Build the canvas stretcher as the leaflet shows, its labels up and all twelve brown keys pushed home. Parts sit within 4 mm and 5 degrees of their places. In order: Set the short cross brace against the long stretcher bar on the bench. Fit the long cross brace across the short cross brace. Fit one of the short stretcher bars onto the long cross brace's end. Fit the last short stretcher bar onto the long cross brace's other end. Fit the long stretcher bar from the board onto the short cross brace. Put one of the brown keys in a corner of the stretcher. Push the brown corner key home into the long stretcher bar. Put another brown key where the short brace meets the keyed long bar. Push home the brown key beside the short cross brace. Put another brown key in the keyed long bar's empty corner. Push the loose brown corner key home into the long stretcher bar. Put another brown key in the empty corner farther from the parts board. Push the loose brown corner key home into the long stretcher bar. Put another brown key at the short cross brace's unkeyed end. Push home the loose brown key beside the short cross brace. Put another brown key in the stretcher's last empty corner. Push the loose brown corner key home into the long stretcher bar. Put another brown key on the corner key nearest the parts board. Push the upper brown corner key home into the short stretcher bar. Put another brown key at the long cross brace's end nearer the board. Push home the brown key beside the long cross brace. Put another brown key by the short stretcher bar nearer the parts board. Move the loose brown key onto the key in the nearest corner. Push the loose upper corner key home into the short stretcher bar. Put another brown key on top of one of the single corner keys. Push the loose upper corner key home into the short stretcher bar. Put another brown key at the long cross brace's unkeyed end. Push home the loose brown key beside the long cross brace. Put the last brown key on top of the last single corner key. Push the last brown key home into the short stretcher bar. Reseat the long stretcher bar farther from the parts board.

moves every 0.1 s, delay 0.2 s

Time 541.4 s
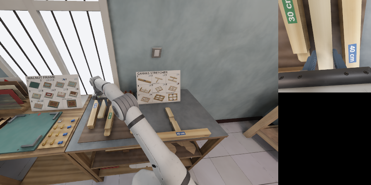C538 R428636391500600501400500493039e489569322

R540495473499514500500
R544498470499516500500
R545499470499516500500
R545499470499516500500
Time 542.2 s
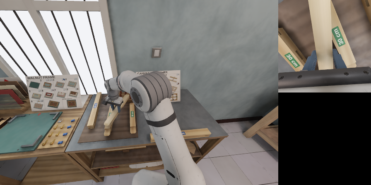C538 R464633367499600498407500537039e514535301

R545499470499516500500
R545499471499516500500
R547499476499516500500
R549499483499517500500
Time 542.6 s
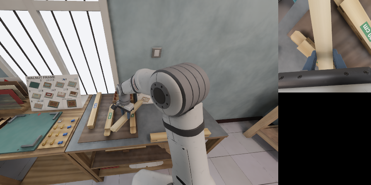C538 R483633355497600497419500559039e527526290

R551499491499517500500
R553499499499517500500
R552499508499517500500
R552499513500516501500
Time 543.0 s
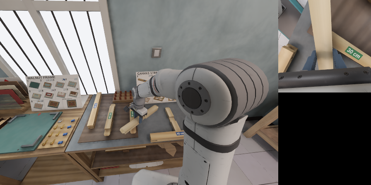C538 R509633351494600496440500580039e537522282

R551499516500516500500
R552499516499516500500
R552500517499516500500
R552500517500516500500
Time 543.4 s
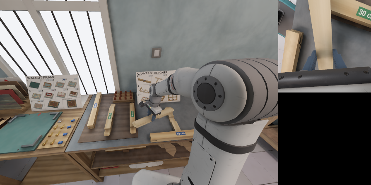C538 R528633356492600496458500591039e543522283

R551499517500515500500
R548500516500515500500
R541504514500513500500
R531508511500509500500
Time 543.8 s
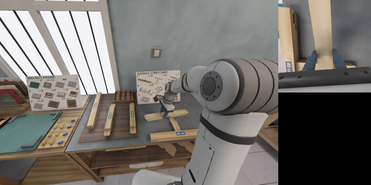C538 R552633364490599498483500599039e550523288

R517514507500505500500
R506518502
R501512500
R500504500
